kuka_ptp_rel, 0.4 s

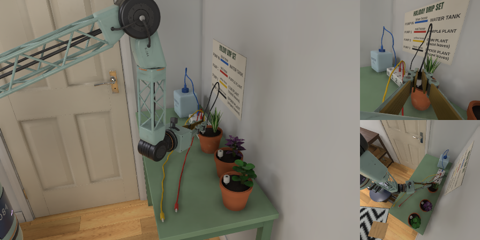R joints -10 67 117 150 84 -2, 904 317 154, 76 63 -15, 64 -77 0, 13. Torso joints 232. Camera 572 -754 776, 19 86 -47, 97 -22 -3

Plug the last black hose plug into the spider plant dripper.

PTP_REL {A1 0.00, A2 0.19, A3 -0.10, A4 0.01, A5 0.08, A6 -0.05}
GRIP(0.0)
